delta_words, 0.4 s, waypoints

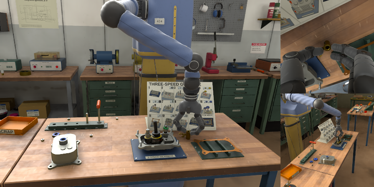R 258 512 956, 3 100 -2, 92 -4 -39, 20, tips 0 -22 159, 15 20 160, -15 20 160. Base. Camera 552, 1 31 95, 100 -2 0

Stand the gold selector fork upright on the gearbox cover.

R left 1 up 1 tipaway 0 close 13t500507500i500492500m500492500 B500500500
